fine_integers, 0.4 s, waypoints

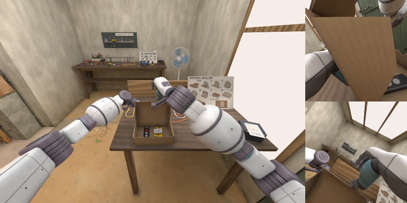R 803 -21 1121, 66 19 -73, 70 19 68, 46, tips 21 25 153, 30 91 155, 6 91 155. L 848 1 888, -13 -40 -91, -14 91 -38, 24, tips 21 -36 153, 29 -80 155, 6 -81 155. Base. Head 0 31. Camera 226 0 1413, 85 0 -52, 0 -100 0
80253,-2063,112065,15570,20471,8169,4591,2137,2470,15291,2962,9098,15458,571,9104,15463,84761,74,88781,1725,-29196,6028,2402,2125,-3569,15325,2936,-7971,15458,627,-8050,15499,0,0,0,-1,5495

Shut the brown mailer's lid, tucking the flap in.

80297,-2136,110883,16342,21318,6827,4633,2152,2423,15303,2958,9073,15430,575,9109,15459,84759,79,88782,1728,-29197,6031,2405,2154,-3554,15365,2940,-7987,15463,629,-8068,15506,18,4,1,0,5495
